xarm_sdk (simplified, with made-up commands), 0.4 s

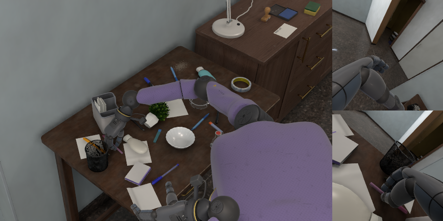R 542 -497 16, 0 -1 -100, 80 60 0, 2, tips 17 31 105, 26 49 107, 7 49 107. L 431 76 427, 36 -85 -37, -82 -48 31, 83, tips 17 11 104, 26 -92 107, 7 -92 107. Camera 490 795 1391, -8 -73 -68, -100 8 4
right.set_servo_cartesian([541.6, -497.0, 16.3, -179.9, 0.5, 126.7])
right.set_gripper_position(20)
right.move_thumb(16.9, 31.0, 105.3)
right.move_index(26.3, 48.6, 106.7)
right.move_middle(7.2, 48.6, 106.7)
left.set_servo_cartesian([430.5, 76.0, 427.5, 139.9, -60.9, -23.0])
left.set_gripper_position(850)
left.move_thumb(16.8, 10.8, 104.2)
left.move_index(26.3, -91.7, 106.6)
left.move_middle(7.2, -91.7, 106.6)

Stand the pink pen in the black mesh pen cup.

right.set_servo_cartesian([528.3, -463.4, 16.2, -180.4, 0.4, 111.0])
right.set_gripper_position(6)
right.move_thumb(17.0, 31.5, 105.8)
right.move_index(26.3, 47.6, 106.5)
right.move_middle(7.2, 49.1, 106.4)
left.set_servo_cartesian([430.7, 76.1, 427.4, 139.9, -60.9, -22.9])
